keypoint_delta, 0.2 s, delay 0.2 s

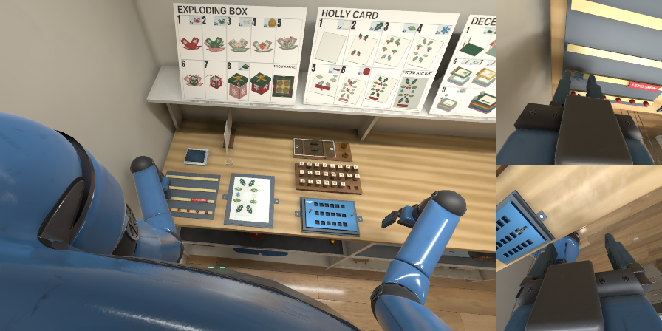R 529 802 241, 0 100 0, 92 0 -39, 94. L -350 885 408, 0 100 0, 100 0 -9, 33. Base. Head 23 58. Camera 919, 0 85 53, 100 0 0

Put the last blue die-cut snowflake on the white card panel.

R500500500 L500513500499501501499500500 B500500500
